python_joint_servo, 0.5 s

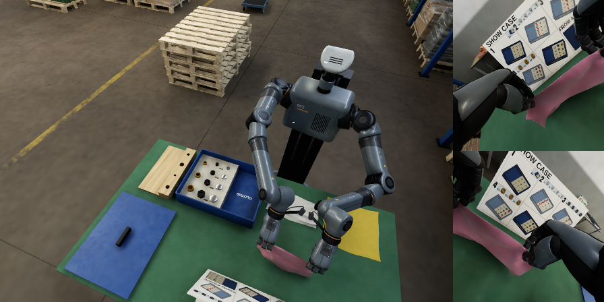R joints 96 18 -96 41 -95 51 -135, 727 66 994, 1 -1 -100, 100 8 1, 0, tips 18 41 122, 25 62 123, 6 54 125, -13 54 121. L joints 46 44 -36 87 37 -74 41, 714 243 993, 0 0 -100, -100 -7 0, 0, tips 19 -43 124, 25 -59 124, 6 -51 126, -13 -50 121. Torso joints 683. Base. Camera 1148 80 1985, -58 -31 -76, -51 86 3
right.servo_j([1.671, 0.315, -1.675, 0.709, -1.655, 0.885, -2.349])
right.gripper.move(0.000)
right.move_thumb(0.018, 0.041, 0.122)
right.move_index(0.025, 0.062, 0.123)
right.move_middle(0.006, 0.054, 0.125)
right.move_ring(-0.013, 0.054, 0.121)
left.servo_j([0.803, 0.770, -0.620, 1.516, 0.648, -1.283, 0.719])
left.gripper.move(0.000)
left.move_thumb(0.019, -0.043, 0.124)
left.move_index(0.025, -0.059, 0.124)
left.move_middle(0.006, -0.051, 0.126)
left.move_ring(-0.013, -0.050, 0.121)
torso.move(0.683)
base.move(0.000, 0.000, 0.000)

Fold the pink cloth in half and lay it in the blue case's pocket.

right.servo_j([1.673, 0.360, -1.709, 0.830, -1.696, 0.869, -2.249])
right.move_thumb(0.018, 0.046, 0.120)
right.move_index(0.025, 0.060, 0.123)
right.move_middle(0.006, 0.051, 0.123)
left.servo_j([0.746, 0.800, -0.629, 1.590, 0.639, -1.277, 0.759])
left.move_thumb(0.018, -0.053, 0.120)
left.move_index(0.024, -0.057, 0.123)
left.move_middle(0.006, -0.046, 0.124)
